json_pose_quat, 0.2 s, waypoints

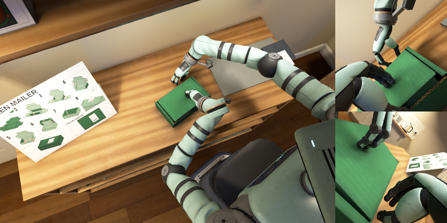R 596 -52 868, 0 17 -98, 3 98 17, 18, tips 13 24 105, 18 55 105, 3 55 105. L 465 -28 904, 11 0 -99, -99 -1 -11, 47, tips 13 -11 104, 18 -69 105, 3 -72 105. Base. Camera 233 273 1826, 27 -18 -94, -62 -78 -3
{"right": {"position": [0.596, -0.052, 0.868], "rotation": [0.001, 0.016, 0.996, 0.088], "gripper": 0.018, "thumb": [0.013, 0.024, 0.105], "index": [0.018, 0.055, 0.105], "middle": [0.003, 0.055, 0.105]}, "left": {"position": [0.465, -0.028, 0.904], "rotation": [0.041, -0.711, 0.701, -0.040], "gripper": 0.047, "thumb": [0.013, -0.011, 0.104], "index": [0.018, -0.069, 0.105], "middle": [0.003, -0.072, 0.105]}, "base": [0.000, 0.000, 0.000]}

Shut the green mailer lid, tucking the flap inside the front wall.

{"right": {"position": [0.602, -0.054, 0.879], "rotation": [0.001, 0.022, 0.996, 0.088], "index": [0.018, 0.054, 0.105], "middle": [0.003, 0.055, 0.106]}, "left": {"position": [0.463, -0.029, 0.894], "rotation": [0.008, -0.712, 0.702, -0.006], "gripper": 0.042, "thumb": [0.012, -0.013, 0.104], "index": [0.019, -0.068, 0.105], "middle": [0.003, -0.066, 0.105]}}
